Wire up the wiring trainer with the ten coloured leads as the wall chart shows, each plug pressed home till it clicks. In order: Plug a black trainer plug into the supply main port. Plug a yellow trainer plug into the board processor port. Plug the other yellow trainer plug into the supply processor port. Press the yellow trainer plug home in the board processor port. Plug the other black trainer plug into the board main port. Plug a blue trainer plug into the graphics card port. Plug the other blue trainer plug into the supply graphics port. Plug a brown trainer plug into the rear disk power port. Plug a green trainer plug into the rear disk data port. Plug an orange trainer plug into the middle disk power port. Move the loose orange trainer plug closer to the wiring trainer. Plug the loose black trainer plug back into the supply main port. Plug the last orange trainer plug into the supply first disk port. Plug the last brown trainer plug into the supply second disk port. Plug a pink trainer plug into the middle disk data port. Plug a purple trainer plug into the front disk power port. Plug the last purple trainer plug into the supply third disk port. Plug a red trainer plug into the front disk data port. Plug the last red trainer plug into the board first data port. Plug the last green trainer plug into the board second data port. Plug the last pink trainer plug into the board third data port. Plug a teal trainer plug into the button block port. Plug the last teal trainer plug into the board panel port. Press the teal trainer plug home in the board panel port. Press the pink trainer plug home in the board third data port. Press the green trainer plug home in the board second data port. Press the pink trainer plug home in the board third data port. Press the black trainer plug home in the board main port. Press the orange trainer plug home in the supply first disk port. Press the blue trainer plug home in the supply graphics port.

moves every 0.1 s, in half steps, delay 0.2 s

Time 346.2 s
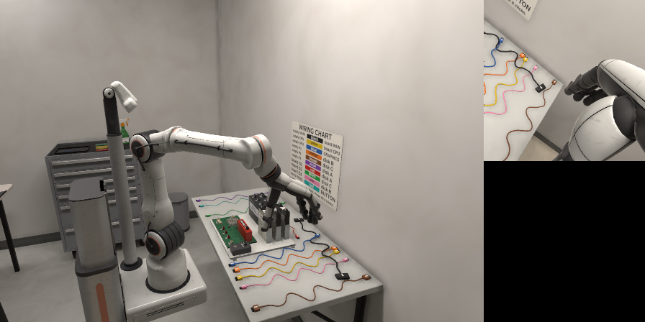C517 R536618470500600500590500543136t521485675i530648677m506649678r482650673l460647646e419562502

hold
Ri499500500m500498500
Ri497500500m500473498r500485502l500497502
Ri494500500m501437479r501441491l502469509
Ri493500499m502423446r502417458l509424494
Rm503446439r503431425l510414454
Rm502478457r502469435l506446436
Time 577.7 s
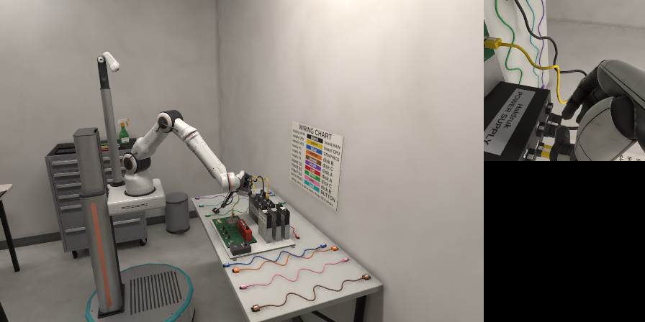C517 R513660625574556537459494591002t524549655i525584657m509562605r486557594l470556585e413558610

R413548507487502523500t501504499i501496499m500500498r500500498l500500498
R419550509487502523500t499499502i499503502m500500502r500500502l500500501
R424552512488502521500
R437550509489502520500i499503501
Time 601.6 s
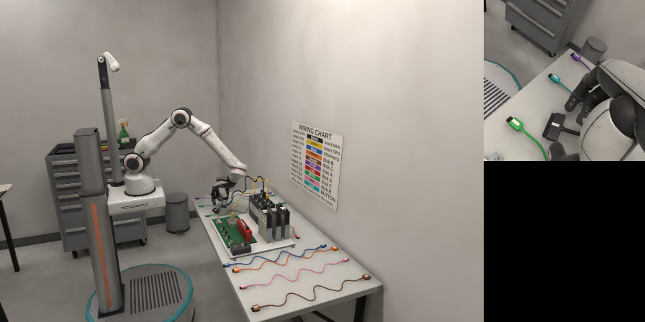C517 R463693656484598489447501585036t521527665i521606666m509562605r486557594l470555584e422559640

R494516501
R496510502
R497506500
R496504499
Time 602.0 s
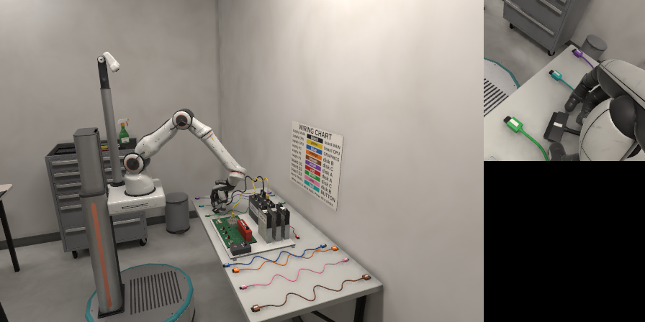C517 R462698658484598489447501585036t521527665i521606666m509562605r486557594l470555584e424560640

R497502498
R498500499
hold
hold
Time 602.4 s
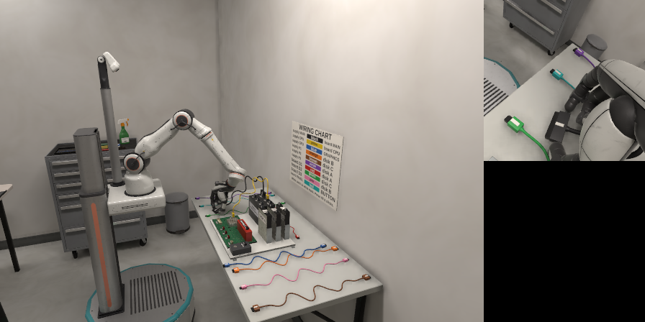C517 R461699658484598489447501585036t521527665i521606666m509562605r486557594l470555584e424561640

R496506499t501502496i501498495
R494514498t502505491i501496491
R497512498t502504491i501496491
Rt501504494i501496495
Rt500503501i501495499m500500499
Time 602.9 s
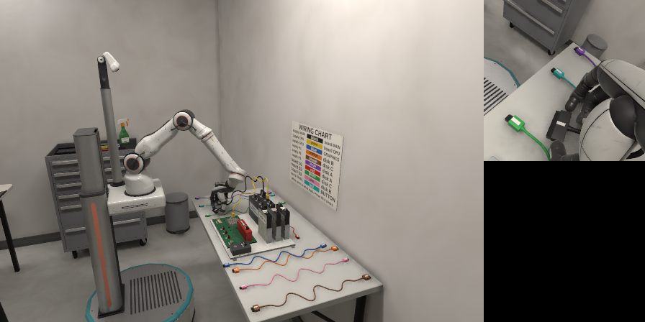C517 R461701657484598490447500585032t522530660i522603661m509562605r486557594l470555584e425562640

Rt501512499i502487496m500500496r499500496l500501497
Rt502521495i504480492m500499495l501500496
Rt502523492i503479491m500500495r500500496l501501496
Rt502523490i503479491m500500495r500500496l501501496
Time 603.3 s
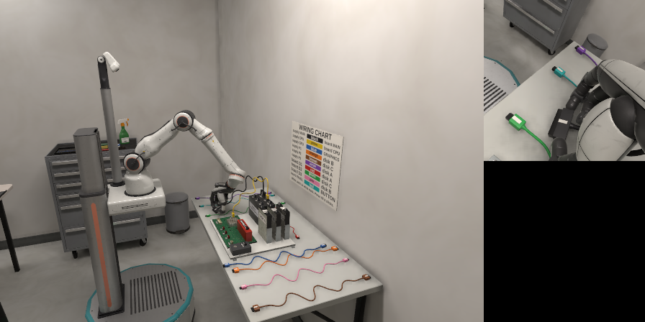C517 R461701657484598490447500585029t523531657i523601657m509562604r486557593l470556584e425562640

R497498500t502523491m500500496r500501496
Rm500500496r500501496l500501497
Rm500500496r500501496l500501497
Rm500500496r500501496l500501497
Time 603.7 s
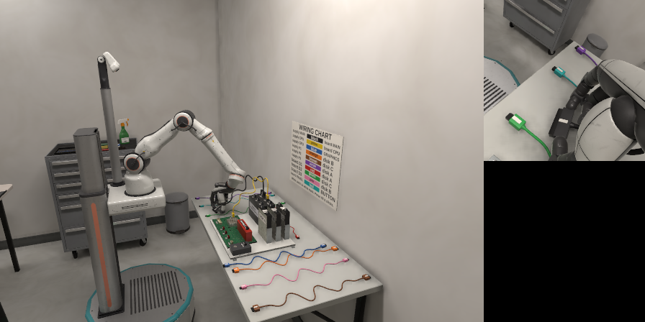C517 R461701657484598490447500585027t523533655i523600656m509561597r486558587l470557578e425562640

R498496499500502497500m500500496r500501496l500501497
R498490499502502494500
R499480494506502489500m500502498r499501497l500501498
R503470487512504482500
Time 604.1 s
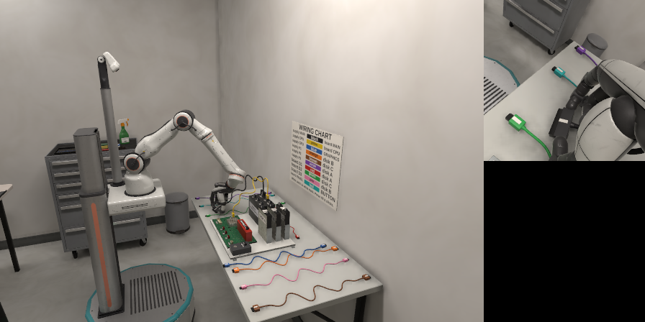C517 R461701657485598489448501585026t522533655i523600656m509561592r486559582l469559575e424562640

R505462478517506472500
R505460468519506467500m500501499r500502499
R504462460520508462500
R502464453521508461500
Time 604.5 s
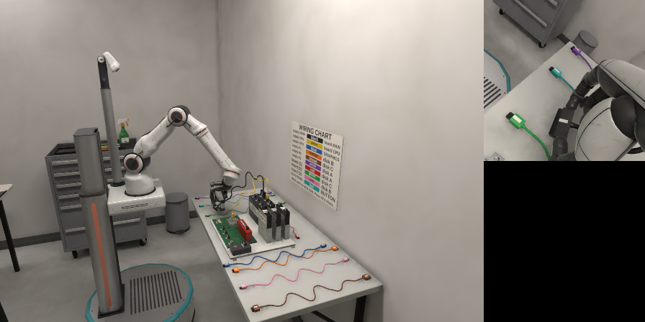C517 R462697656495600496450501586027t522533655i523600656m509563590r486559580l469560573e417554636

R500468446521508461500
R499472440518508461500
R499478438517508462500
R497482433515506461500
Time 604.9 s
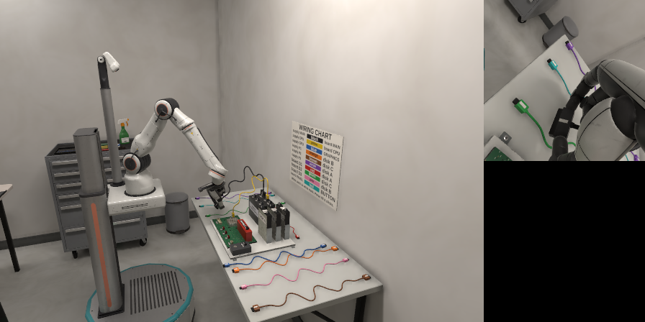C517 R465689648523597511455501589028t522533655i523600656m509564589r486561579l469560572e404545628

R496488431517506460500
R496494431515508461500
R499506430514508460500
R502518440511508463500
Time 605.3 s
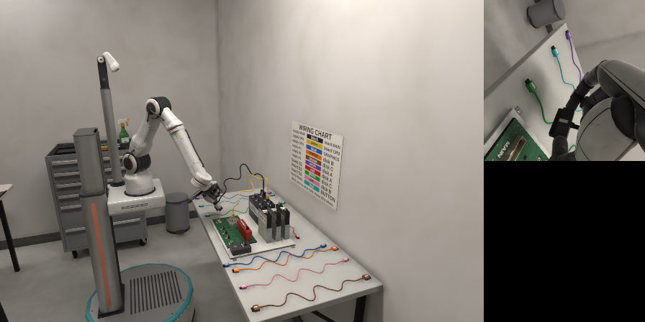C517 R466683632554581523461500592028t522533655i523600656m509564589r486561579l469560572e397543618

R503526454509506469500
R505530471506504479500
R506528487503504487500
R505520497501502493500
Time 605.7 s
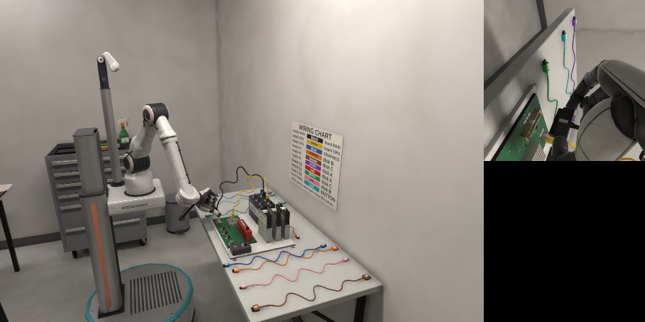C517 R468685619575561527466501594028t522533655i523600656m509564589r486561579l469560572e398550604

R502512501
R502506501
R500504503500502500500
hold
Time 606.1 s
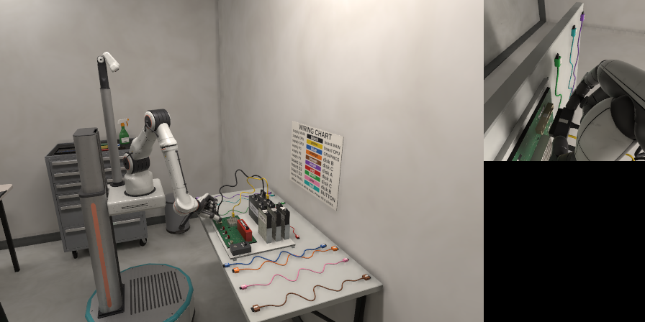C517 R469689617579555527467501594028t522533655i523600656m509564589r486561579l469560572e401555598

hold
R500498500
hold
hold
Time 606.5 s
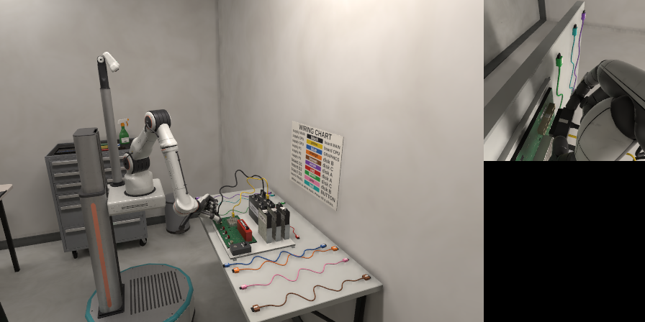C517 R470690618579555526468501595028t522533655i523600656m509564589r486561579l469560572e402556598

R502502504500498500500
R503504505500496503500
R505506507499496507500
R505506507
R502506507
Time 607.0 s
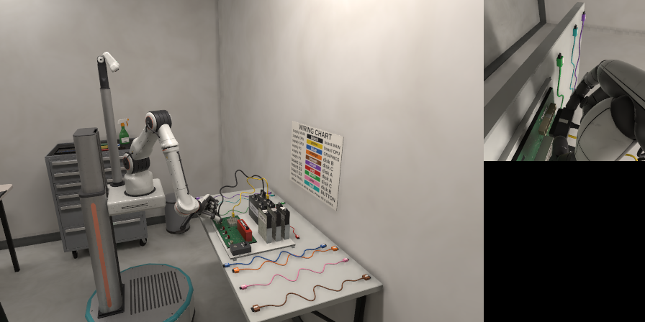C517 R470691618578556528466500594028t522533655i523600656m509564589r486561579l469560572e403556598

hold
R497504500
R497504500
R500504500
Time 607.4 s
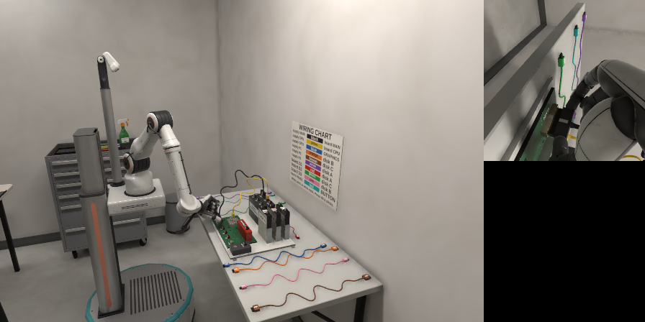C517 R471692619577558528466500594028t522533655i523600656m509564589r486561579l469560572e404557599

R500504500
hold
hold
R500504500502498504500
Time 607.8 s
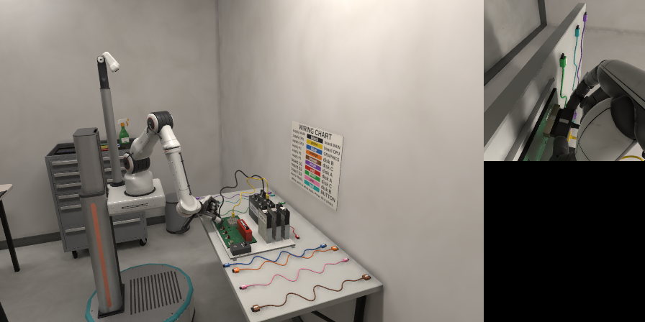C517 R471693619577558528466500594028t522533655i523600656m509564589r486561579l469560572e404558598

R500508500503498505500
R502512501506500505500
R502514501505500504500
R502516501505500504500t506521494
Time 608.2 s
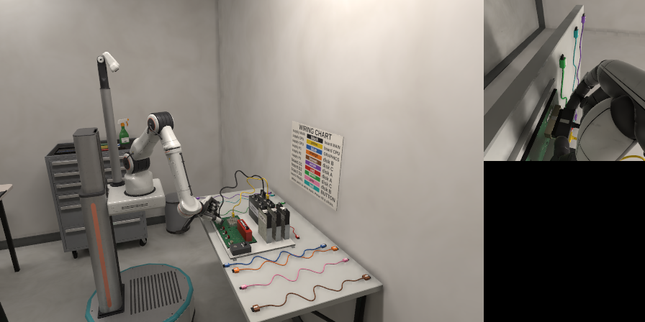C517 R471694619575559530465497594027t520534655i523601656m509564589r486561579l469560572e405558598

R502518501
R502518501503500502500
R502516501
hold
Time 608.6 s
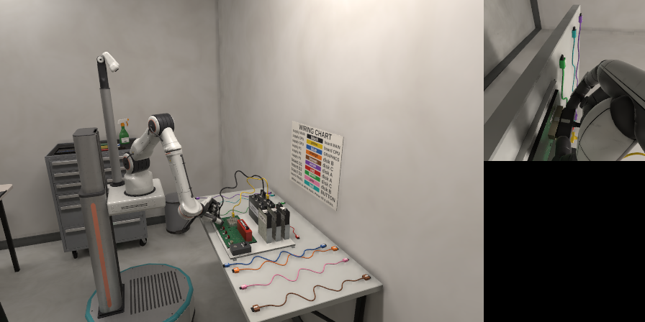C517 R471695619574560531465494594027t519534654i523601656m509564589r486561579l469560572e406560597

R502510501500500500500
R500506503497500498500
R500502503497500495500
R500502503
hold
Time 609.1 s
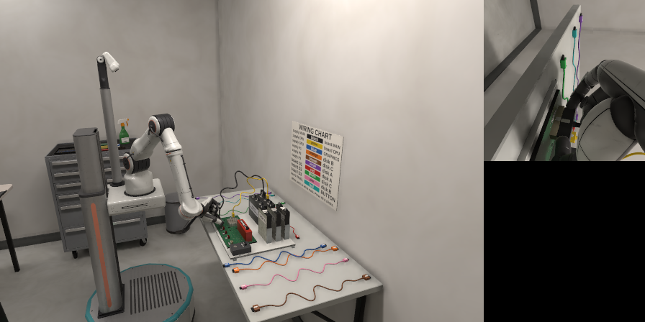C517 R471695619574560531465495594027t519534654i523601656m509564589r486561579l469560572e406560597

hold
R500502500t502511498i502488497
R500500500t499500500i500499500
Rt500499500i500500502
R500500500t500499500i499501503
R497496500t499499502i499501505
R494492498t497498504i499502505
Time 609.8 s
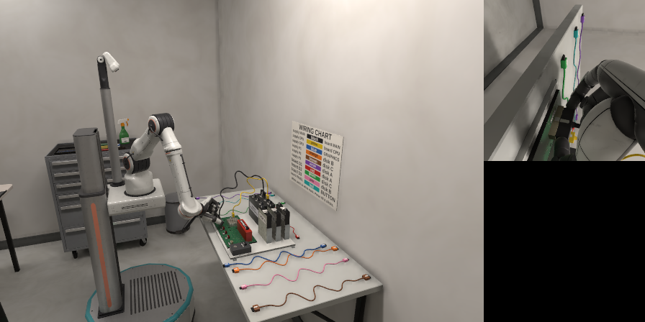C517 R470695619574560530465496594029t520532654i523602656m509564589r486561579l469560572e406560597

R487486497t501496509i499503508m500499506r500498505l501497503
R481482495t500497507m500499508l500498504
R477480494t502498504i500500501m500500508r500496506l501497508
R478480493t501499501m500500508r500498507l500499505
